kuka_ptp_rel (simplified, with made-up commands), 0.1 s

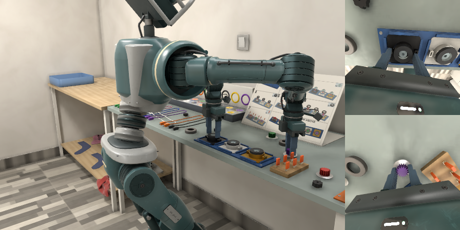R joints 94 53 -115 99 -92 67 -110, 460 -280 24, 1 0 -100, -40 -92 0, 29. L joints 79 14 -99 116 -104 84 -76, 297 -7 40, 0 0 -100, 1 -100 0, 56. Torso joints 369. Base. Camera -372 -1037 456, 41 87 -26, 90 -43 -3

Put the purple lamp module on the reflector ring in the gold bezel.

R: PTP_REL {A1 1.02, A2 0.57, A3 0.49, A4 0.75, A5 0.54, A6 1.25, A7 -0.05}
R: GRIP(22.7)
L: PTP_REL {A1 0.79, A2 1.21, A3 0.88, A4 1.20, A5 1.07, A6 0.62, A7 0.22}
L: GRIP(68.6)
